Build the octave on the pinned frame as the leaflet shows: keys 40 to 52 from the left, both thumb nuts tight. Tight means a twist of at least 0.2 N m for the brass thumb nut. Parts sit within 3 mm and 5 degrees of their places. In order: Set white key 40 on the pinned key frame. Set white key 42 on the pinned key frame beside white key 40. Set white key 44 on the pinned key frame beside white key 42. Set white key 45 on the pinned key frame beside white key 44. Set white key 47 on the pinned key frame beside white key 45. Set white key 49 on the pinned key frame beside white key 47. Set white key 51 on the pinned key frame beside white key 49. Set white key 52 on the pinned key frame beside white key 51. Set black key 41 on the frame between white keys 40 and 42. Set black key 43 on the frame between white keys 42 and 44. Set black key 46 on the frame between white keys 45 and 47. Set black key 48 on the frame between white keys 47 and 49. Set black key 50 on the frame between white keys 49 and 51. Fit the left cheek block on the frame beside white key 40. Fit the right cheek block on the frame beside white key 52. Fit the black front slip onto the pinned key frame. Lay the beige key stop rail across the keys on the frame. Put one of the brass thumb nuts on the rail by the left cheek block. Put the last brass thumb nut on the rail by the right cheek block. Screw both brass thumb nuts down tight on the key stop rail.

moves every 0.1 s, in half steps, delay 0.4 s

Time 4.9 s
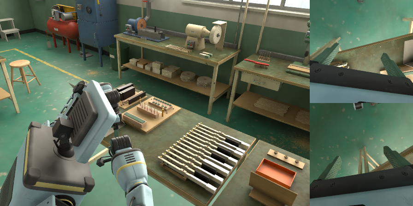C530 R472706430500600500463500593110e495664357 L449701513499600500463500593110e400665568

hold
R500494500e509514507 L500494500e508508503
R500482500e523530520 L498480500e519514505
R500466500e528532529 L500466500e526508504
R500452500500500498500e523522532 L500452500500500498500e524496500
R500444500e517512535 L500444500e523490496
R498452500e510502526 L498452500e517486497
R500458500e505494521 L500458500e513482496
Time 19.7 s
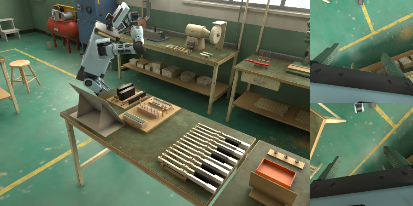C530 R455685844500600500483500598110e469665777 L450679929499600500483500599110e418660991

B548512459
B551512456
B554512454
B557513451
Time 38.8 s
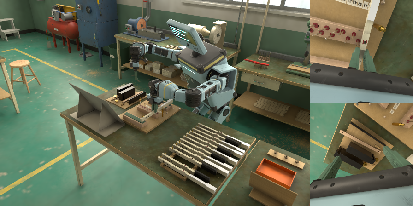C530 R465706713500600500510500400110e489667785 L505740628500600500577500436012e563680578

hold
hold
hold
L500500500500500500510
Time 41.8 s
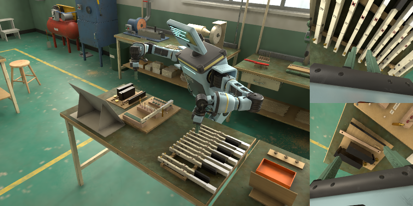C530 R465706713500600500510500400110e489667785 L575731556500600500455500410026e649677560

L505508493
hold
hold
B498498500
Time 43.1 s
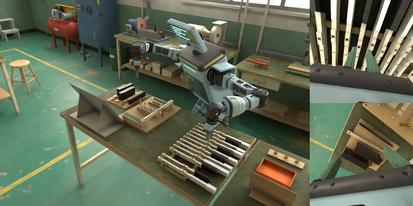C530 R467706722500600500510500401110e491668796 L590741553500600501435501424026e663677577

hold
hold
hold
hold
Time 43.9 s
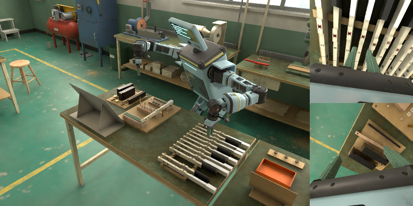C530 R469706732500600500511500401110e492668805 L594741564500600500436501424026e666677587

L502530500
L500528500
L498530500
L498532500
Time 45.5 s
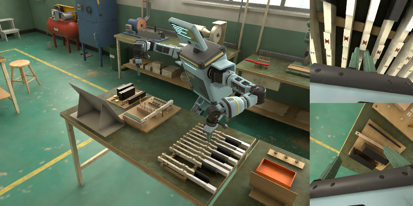C530 R469706733500600500511500401110e492668805 L594753564501600501436501423012e664678586

L470394524500486500500
L445402542500474500500
L415428562500460500500
L395458577502452500500
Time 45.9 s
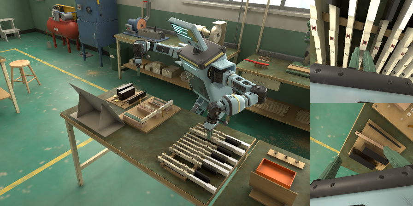C530 R469706733500600500511500401110e492668805 L594745564500600500436501423012e666677587

L386482583502448500500e389498462
L384496583500446500500e379496471
L385500585500446500500e374492480
L387500586502446500500e372494490
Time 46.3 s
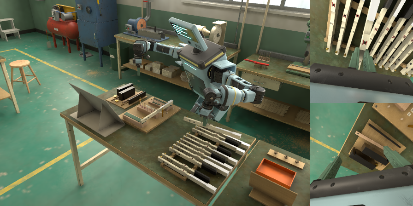C530 R469706733500600500511500401110e492667805 L583725572500600500451500413012e658676583

L386500583502446502500e368496502
L388500584500446500500e366494513
L388498584500446500500
L385498585500446502500
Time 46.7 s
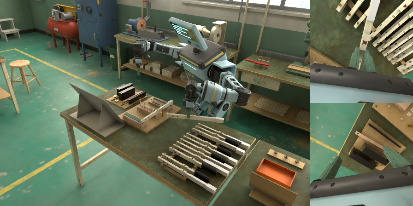C530 R469706733500600500511500401110e492667805 L558723590501600500488500401012e633676577

L385502585500446502500
L388502584500446502500e380494558
L395506579500450500500e393494564
L404512570500454500500e407500566
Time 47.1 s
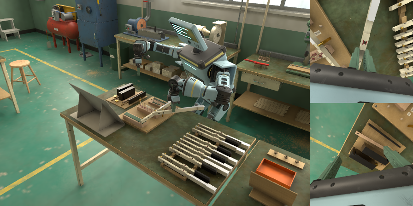C530 R469706733500600500511500401110e492667805 L534722608501600500528500404012e604674579

L431528550500468502500
L461540528500482502500
L484534510502492502500
L496524501
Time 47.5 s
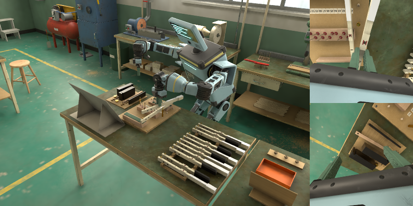C530 R469706733500600500511500401110e492667805 L510723625501600500563499422012e577674591

L500512498
hold
hold
hold
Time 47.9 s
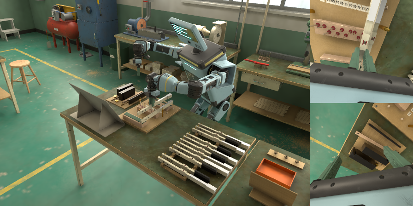C530 R469706733500600500511500401110e492667805 L499730633501600500575499434012e568677599

L500504498500496500500
L500510498498494498500
L500514500
L500516500500498500500
L500520500
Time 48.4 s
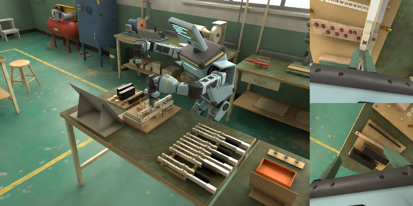C530 R469706733500600500511500401110e492667805 L499731633500600500575500434012e568678599

L502524500
L502526500
L500526500
L498522500
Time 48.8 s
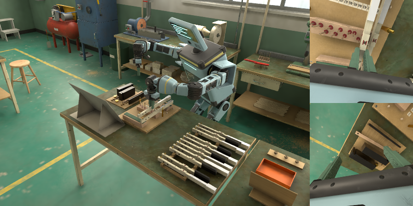C530 R469706733500600500511500401110e492667805 L499734632501600499577499436012e568679599

L500516500
L500508500
L500502500
hold
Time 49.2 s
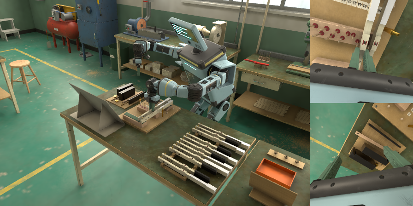C530 R469706733500600500511500401110e492667805 L500740632501600499577499436012e568682599

hold
L500500500500500500510
L500500500500500500504
hold
hold
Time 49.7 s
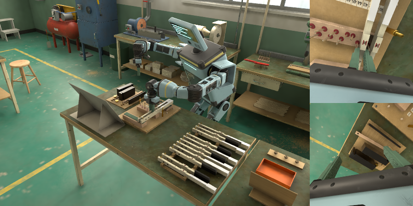C530 R469706733500600500511500401110e492667805 L499742632501600499577499436012e568683599

L500490500
L500472500e500480498
L502450500e503468496
L506434499500502500500
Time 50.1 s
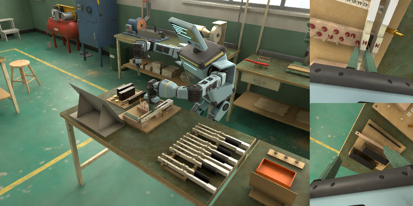C530 R469706733500600500511500401110e492667805 L499742632501600499577499436016e568683599

L522440491500510500500
L548468479500520500500
L576490465500530500500
L600498455500540498500
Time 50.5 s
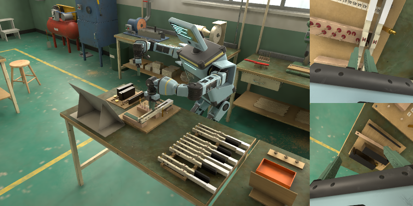C530 R469706733500600500511500401110e492667805 L500734632501600499577499436016e568680599

L617500452500546498510e605498438
L621500450500550500500e616496443
L623500449500550500500e627498451
L622500446500550498500
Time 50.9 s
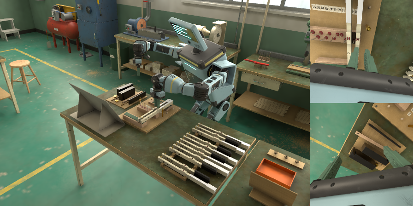C530 R469706733500600500511500401110e492667805 L509728628500600499568499426016e576676592

L622502446500550498500
L622500448500550498500
L623500449500548498500
L623500449500548498500
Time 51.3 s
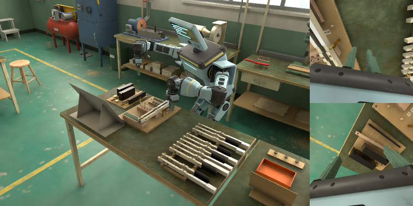C530 R469706733500600500511500401110e492667805 L535728618500600499538500407026e601676580

L623504449498550498500
L622508448498550498500
L622520448500548498500
L623536449500548498500e639504570
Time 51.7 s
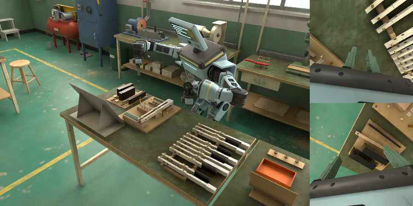C530 R469706733500600500511500401110e492667805 L561728607500600500502500400026e631677577

L619550450500548498500e619502577
L606558456500544500500e595496576
L583554464500534498500e564492557
L550538479500520498500
